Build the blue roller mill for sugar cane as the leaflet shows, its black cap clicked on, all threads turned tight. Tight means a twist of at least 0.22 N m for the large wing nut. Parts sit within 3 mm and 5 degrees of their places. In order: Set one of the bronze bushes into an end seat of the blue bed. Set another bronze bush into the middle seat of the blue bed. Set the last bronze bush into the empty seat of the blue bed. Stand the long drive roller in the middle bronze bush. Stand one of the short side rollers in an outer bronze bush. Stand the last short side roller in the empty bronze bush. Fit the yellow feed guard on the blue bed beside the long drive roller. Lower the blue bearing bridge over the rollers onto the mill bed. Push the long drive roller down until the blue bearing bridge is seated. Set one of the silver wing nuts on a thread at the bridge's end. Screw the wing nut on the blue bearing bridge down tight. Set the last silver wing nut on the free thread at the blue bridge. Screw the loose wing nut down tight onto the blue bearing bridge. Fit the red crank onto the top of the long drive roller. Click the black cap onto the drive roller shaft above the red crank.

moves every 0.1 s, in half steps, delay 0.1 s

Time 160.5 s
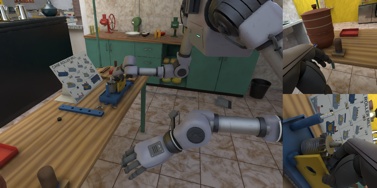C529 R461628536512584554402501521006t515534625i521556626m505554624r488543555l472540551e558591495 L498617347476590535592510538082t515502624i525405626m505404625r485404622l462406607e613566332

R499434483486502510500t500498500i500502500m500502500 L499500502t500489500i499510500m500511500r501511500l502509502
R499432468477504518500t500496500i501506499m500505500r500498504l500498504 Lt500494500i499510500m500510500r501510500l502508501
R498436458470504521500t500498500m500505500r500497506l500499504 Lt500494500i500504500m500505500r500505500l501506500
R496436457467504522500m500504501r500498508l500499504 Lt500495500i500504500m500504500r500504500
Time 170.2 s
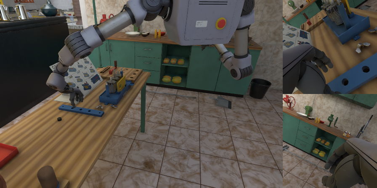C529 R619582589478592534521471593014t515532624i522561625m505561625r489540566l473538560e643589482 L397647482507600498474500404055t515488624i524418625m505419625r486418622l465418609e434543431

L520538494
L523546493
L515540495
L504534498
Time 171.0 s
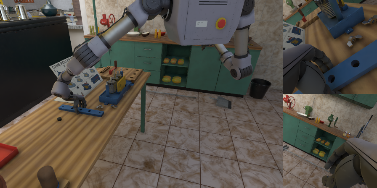C529 R619582589478592534521471593014t515532624i522561625m505561625r489540566l473538560e643589482 L401659481507600499474500404055t515488624i524418625m505419625r486418622l465418609e440555434

Lt500498500i500502500m500501500r500502500l501503500
Lt500495500i500505500m500504500r500505500l501506500
hold
Lt500495500i500505500m500504501r500505500l501505500
L501502498t500496500i500505500m500504501r500505500l501505500
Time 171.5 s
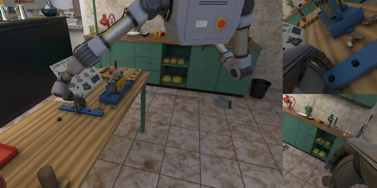C529 R619582589478592534521471593014t515532624i522561625m505561625r489540566l473538560e643589482 L401659481507600499474500404046t515484624i523423626m505422625r486422622l466424609e440555434

Lt500496500i500505500m500504501r500505500l501505500
Lt500501500i499505500m500505500r500505500l501505500
Li499505500m500505500r500505500l501505500
Li500501500m500505500r500501500l501505500
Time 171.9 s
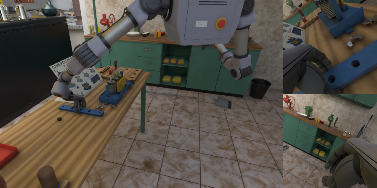C529 R619582589478592534521471593014t515532624i522561625m505561625r489540566l473538560e643589482 L401659482507600499474501404043t515484625i523427626m505425625r487427622l467430609e440555434

Li500499500m500505500l501505500
Lm500505500r500499500l501505500
Lm500505500l501505500
Lt500492499i500506499m500501499r500501500l500498500
Lt501478496i499512497m500504498r500503499
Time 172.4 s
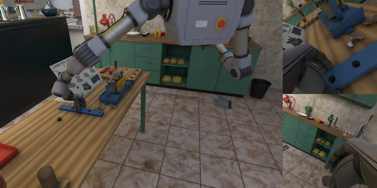C529 R619582589478592534521471593014t515532624i522561625m505561625r489540566l473538560e643589482 L401659482507600499473501404043t515485624i523427626m505428625r487427622l468435609e440555434

Lt502466491i499518495m500507497r500505499
Lt503466490i498519495m500510497l500501500
Lt503466490i498520495m500511497l500502500
hold
Lr500505499
Ll500502500
hold
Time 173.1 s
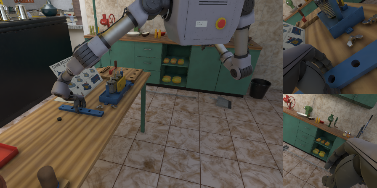C529 R619582589478592534521471593014t515532624i522561625m505561625r489540566l473538560e643589482 L401659482507600499473500404038t515481624i523429626m505428625r487428622l468434609e440555433

hold
L499476497
L499450497
L497432501
L493432503
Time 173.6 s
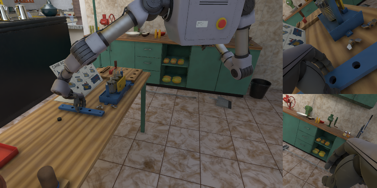C529 R619582589478592533521471593014t515532624i522561625m505561625r489540566l473538560e643589482 L401649481506600498474500404000t517456618i521445622m505437622r487432621l468435609e436546429

L500462504t502480492i499511497m500509499r500503500l500501500
L506490499t501490496i499509498
Lt498517507i501492503m500495503r500500501l500501500
Lt499514507i500495503m500496503r500502501l501504500
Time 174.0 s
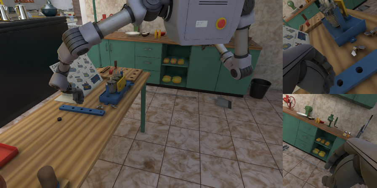C529 R620582589478592533521471593014t515532624i522561625m505561625r489540566l473538560e643589482 L401646481507600498474500404000t516454618i521444623m505442623r487434621l468436609e433539428

Lt499509506i500498502m500499503r500504500l501504500
Lt500500502m500503501r500505500l501504500
Lt500496500i500505500m500505500r500505500l501504500
Lt500495500i500505500m500506500r500505500l501504500
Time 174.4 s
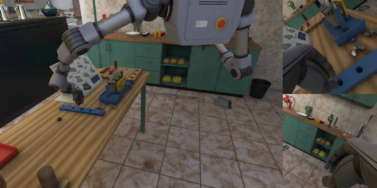C529 R619582589478592534521471593014t515532624i522561625m505561625r489540566l473538560e643589482 L401646481507600498474500404007t515463624i521442625m505440625r488438622l469441609e433539428

Lt500496500i500505500r500505500l501504500
Lt500498500m500503500r500503500
L500490514497500501500t500506500i501494500m500495500r500498500l499495500
L500476538493498500500t500511500i501489500m500491500r499493500
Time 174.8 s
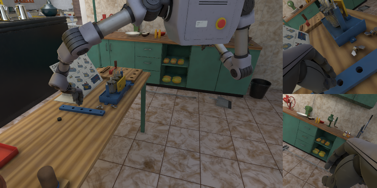C529 R619582589478592533521471593014t515532624i522561625m505561625r489540566l473538560e643589482 L401645483507600497474499403004t515463624i521444625m505443626r488441622l470442609e433539428

L501460562491498499500t500513500i501486500m500488500r499491500l498490500
L505450579490496501500t500513500i501487500m500488500r499491500l497488500
L507444587489494502500t500512500i501488500m500488500r499490500l497488500
L509442586493494503500t500512500i501489500m500489500r499489500l498488500
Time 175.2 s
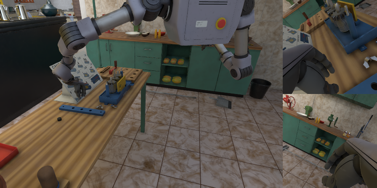C529 R619582589478592534521471593014t515532624i522561625m505561625r489540566l473538560e642589482 L402636496506599490476492403032t515476624i523430625m505430626r487431622l467430609e429533432

L514438587498494503500t500512500i501489500m500489500r499488500l498488500
L519438583500494504500r499491500
L524438582502494504500
L528438579505494503500
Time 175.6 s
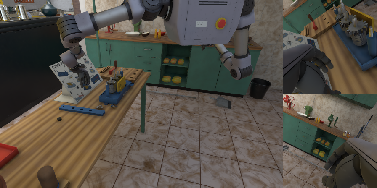C529 R619582589478592534521471593014t515532624i522561625m505561625r489540566l473538560e642589482 L405623514503599489481490402053t515487624i524419625m505419626r486419622l465418609e426527436

L533438575508494503500i500499500r500499500
L538436571508494503500
L541438566509494501500
L544442561510496499500
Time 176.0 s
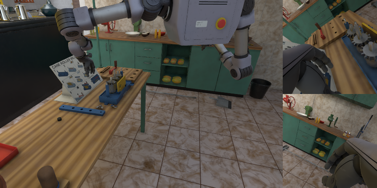C529 R619582589478592534521471593014t515532624i522561625m505561625r489540566l473538560e642589482 L412610529502600494485494401055t515488624i524418625m505419626r486418622l465418609e424520439

L537452550508498498500
L527464536507498500500
L517478522
L506492509
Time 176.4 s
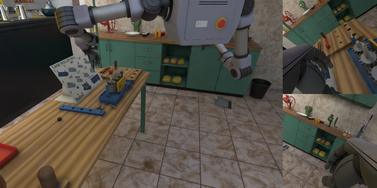C529 R619582589478592534521471593014t515532624i522561625m505561625r489540566l473538560e643589482 L418602538502600499487499401055t515488624i524418625m505419626r486418622l465418609e424520440

hold
hold
L500500500
B497500498
B488502495
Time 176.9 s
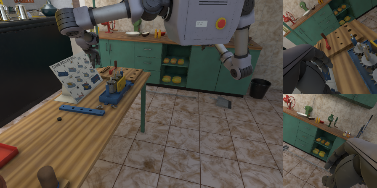C529 R619582589478592534521471593014t515532624i522561625m505561625r489540566l473538560e643589482 L418602538502600499486499401055t515488624i524418625m505419626r486418622l465418609e424522440

B476504489
B463506484
B452507479
B445509476
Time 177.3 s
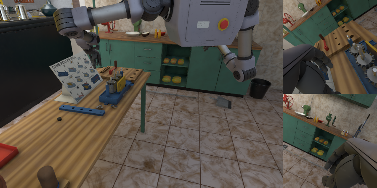C529 R626582572479592534525471592014t515532624i522561625m505561625r489540566l473538560e644589465 L423602530502600499482499402055t515488624i524418625m505419626r486418622l465418609e424522432

B439510472
B435511470
B432512469
B434512471
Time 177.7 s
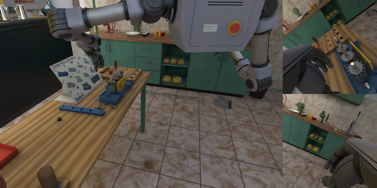C529 R635582544482592536532471590014t515532624i522561625m505561625r489540566l473538560e646589431 L430602517502600499475499403055t515488624i524418625m505419626r486418622l465418609e423522417

B438511473
B443509475
B451508478
B461506482
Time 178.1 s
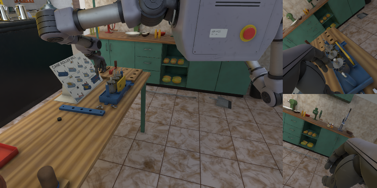C529 R642582512485592537539471587014t515532624i522561625m505561625r489540566l473538560e644589401 L435602501501600499468499405055t515488624i524418625m505419626r486418622l465418609e421522403

B473504488
B486502493
hold
hold
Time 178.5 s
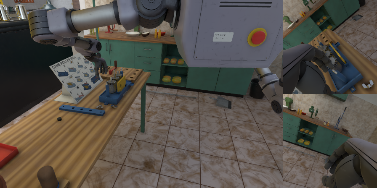C529 R644582499486592538542471586014t515532624i522561625m505561625r489540566l473538560e643589391 L437602495501600499465499407055t515488624i524418625m505419626r486418622l465418609e421522399

hold
hold
hold
hold
